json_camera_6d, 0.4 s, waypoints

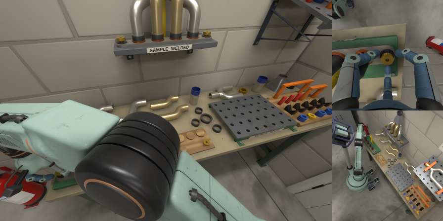R -373 211 425, -1 73 68, -94 -24 25, 40, tips 0 -29 146, 25 14 146, -24 14 146. Base. Head -14 45. Camera 1259, 0 -71 -70
{"arm": {"position": [-0.373, 0.211, 0.425], "rotation": [-0.348, 0.637, -0.687, -0.937, -0.243, 0.250], "gripper": 0.040, "thumb": [0.000, -0.029, 0.146], "index": [0.025, 0.014, 0.146], "middle": [-0.024, 0.014, 0.146]}, "base": [0.000, 0.000, 0.000], "head": [-0.251, 0.779]}

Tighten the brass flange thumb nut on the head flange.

{"arm": {"position": [-0.371, 0.216, 0.418], "rotation": [-0.348, 0.637, -0.688, -0.937, -0.243, 0.250], "gripper": 0.042, "thumb": [0.000, -0.029, 0.146], "index": [0.026, 0.015, 0.147], "middle": [-0.025, 0.015, 0.147]}, "base": [0.000, 0.000, 0.000], "head": [-0.251, 0.779]}
